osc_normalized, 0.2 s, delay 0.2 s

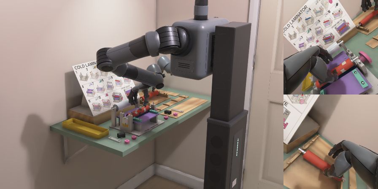R 620 -408 74, 0 1 -100, 100 -1 0, 47, tips 17 15 124, 26 78 125, 6 79 125, -15 79 121. L 418 -37 122, 0 0 -100, -100 1 0, 47, tips 17 -15 124, 26 -79 124, 6 -79 125, -15 -79 121. Base. Camera -740 1518 799, 56 -77 -31, -80 -59 0

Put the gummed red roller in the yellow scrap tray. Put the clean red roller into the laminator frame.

[-0.003, 0.001, -0.105, 0.000, 0.000, 0.000, 0.02, 0.000, 0.000, 0.000, 0.000, 0.000, 0.000, 0.000, 0.000, 0.000, 0.000, 0.000, 0.000, -0.003, 0.001, -0.105, 0.000, 0.000, 0.000, 0.02, 0.000, 0.000, 0.000, 0.000, 0.000, 0.000, 0.000, 0.000, 0.000, 0.000, 0.000, 0.000, 0.000, 0.000, 0.000]
